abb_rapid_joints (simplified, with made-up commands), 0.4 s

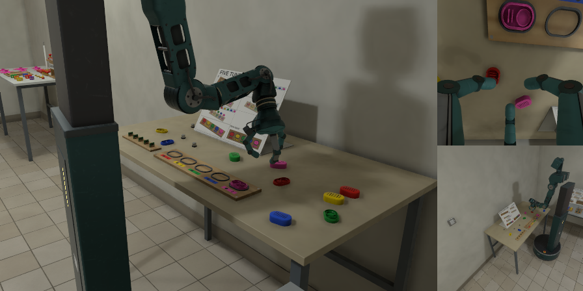R joints -8 5 97 -36 -108 -75, 413 -10 77, 10 6 -99, 25 96 9, 55, tips 0 -36 141, 31 18 141, -31 18 141. Torso joints 779. Base. Camera -259 -909 495, 46 83 -32, 88 -48 0
MoveAbsJ [-7.6,4.9,96.6,-35.7,-108.4,-75.3], v10, fine, tool0;
g_MoveTo 54.6;
Set_thumb [0.0,-35.6,141.3];
Set_index [30.6,17.6,140.8];
Set_middle [-31.0,17.9,141.5];
Set_torso [778.9];
Set_base [0.0,0.0,0.0];

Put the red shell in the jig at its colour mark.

MoveAbsJ [-7.7,4.4,97.4,-35.8,-108.7,-75.4], v200, fine, tool0;
g_MoveTo 55.0;
Set_thumb [0.0,-35.6,141.5];
Set_index [30.9,18.1,141.4];
Set_middle [-31.3,17.6,141.7];
Set_base [68.8,0.0,0.0];
